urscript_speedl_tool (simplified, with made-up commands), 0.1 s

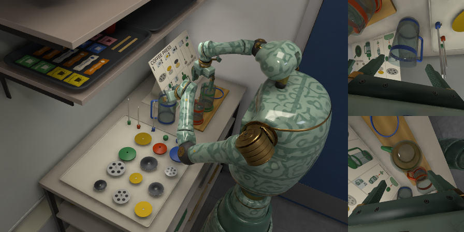R 212 973 1367, 0 100 0, 67 0 -75, 110. L 49 975 1228, -31 74 60, -88 0 -47, 110. Base. Camera 1165, 4 66 75, 100 -6 0

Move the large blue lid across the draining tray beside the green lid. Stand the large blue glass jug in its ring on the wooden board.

right: speedl(in_tool([-0.227, -0.083, -0.010, -0.02, 0.00, -0.62]), a=5)
right: rq_move(0)
left: speedl(in_tool([0.236, 0.051, -0.052, 0.00, 0.10, 0.05]), a=5)
left: rq_move(0)
set_base([0.000, 0.000, 0.00])
